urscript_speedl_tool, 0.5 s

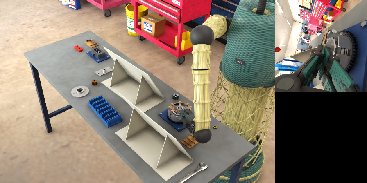R 254 1204 1339, -26 21 94, 6 98 -20, 2. Camera 1301, 0 62 79, 100 1 0

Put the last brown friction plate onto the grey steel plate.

speedl(in_tool([-0.001, 0.011, 0.003, 0.02, 0.00, 0.01]), a=5)
rq_move(255)
